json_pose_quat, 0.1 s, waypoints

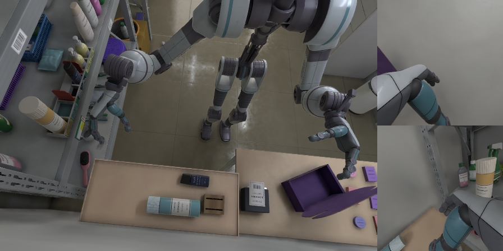R 489 -608 224, 63 34 -70, 47 -88 -2, 85, tips 21 5 153, 30 111 155, 6 111 155. L 570 136 379, 61 -78 15, -79 -61 4, 119, tips 21 13 152, 30 -130 154, 6 -130 154. Base. Camera 760 -348 1045, -37 4 -93, -5 100 6
{"right": {"position": [0.489, -0.608, 0.224], "rotation": [0.101, -0.895, -0.219, -0.375], "gripper": 0.085, "thumb": [0.021, 0.005, 0.153], "index": [0.030, 0.111, 0.155], "middle": [0.006, 0.111, 0.155]}, "left": {"position": [0.570, 0.136, 0.379], "rotation": [0.344, 0.593, -0.273, 0.675], "gripper": 0.119, "thumb": [0.021, 0.013, 0.152], "index": [0.030, -0.130, 0.154], "middle": [0.006, -0.130, 0.154]}, "base": [0.000, 0.000, 0.000]}

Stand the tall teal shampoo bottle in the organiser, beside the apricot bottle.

{"right": {"position": [0.548, -0.559, 0.194], "rotation": [0.146, -0.858, -0.327, -0.369], "gripper": 0.086}, "left": {"position": [0.570, 0.137, 0.379], "rotation": [0.344, 0.593, -0.274, 0.675]}}
